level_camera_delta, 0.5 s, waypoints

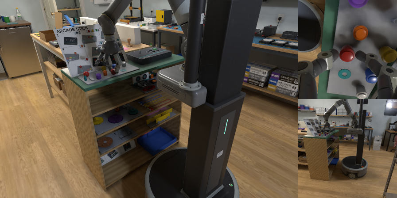R -227 413 1125, 0 100 0, -77 0 64, 34, tips 0 -30 176, 30 125 157, 0 27 178, -30 124 157. Base. Camera 1335, -1 49 87, 100 2 0

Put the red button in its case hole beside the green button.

R501491502500500500479t500514497i500492507m500479493r500491507 B500500500
